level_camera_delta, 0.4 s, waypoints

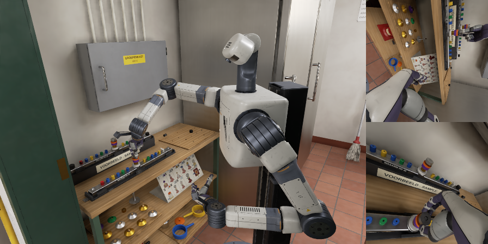R -286 562 1056, 0 100 0, -43 0 90, 24, tips 14 26 124, 24 64 125, 6 65 125, -10 40 62, -21 39 56. L 63 609 859, 23 -26 94, 66 -66 -34, 96, tips 15 12 123, 21 -106 124, 4 -106 125, -13 -107 122, -28 -104 102. Base. Camera 662, -2 34 94, 100 4 0

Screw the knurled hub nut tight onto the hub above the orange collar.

R500500500500604500485t504518495i498492497m500492497r500500496l500500498 L500500500500500500500 B500500500
